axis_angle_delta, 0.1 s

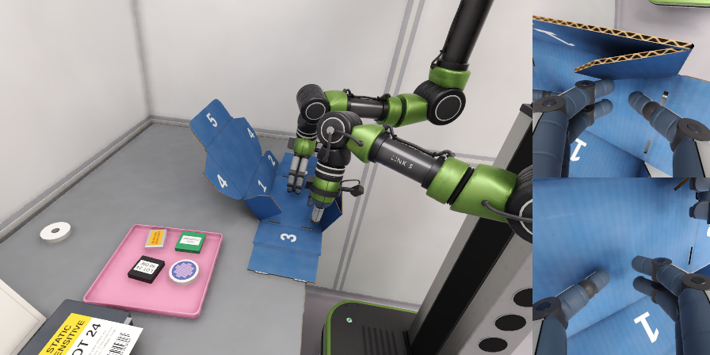R 427 -74 28, 9 46 -88, 7 88 47, 22, tips 0 -20 145, 12 19 147, -12 19 147. L 371 30 39, 9 -44 -89, 2 90 -44, 14, tips 0 16 145, 12 -15 147, -12 -15 147. Base. Camera 412 665 512, 11 -84 -53, -98 -17 6

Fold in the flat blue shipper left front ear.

right position: -0.2 0.0 -0.5; rotation: 0.96 0.26 -0.11 0.2; gripper: 3.1; thumb: 0.0 -0.8 0.2; index: 0.0 0.0 0.0; middle: 0.0 0.0 0.0
left position: -0.4 -0.4 -0.2; rotation: 0.25 0.72 -0.64 1.4; gripper: 1.5; thumb: 0.0 0.0 0.1; index: 0.0 -0.1 0.0; middle: 0.0 0.1 0.0
base: 0.0 0.0 0.0
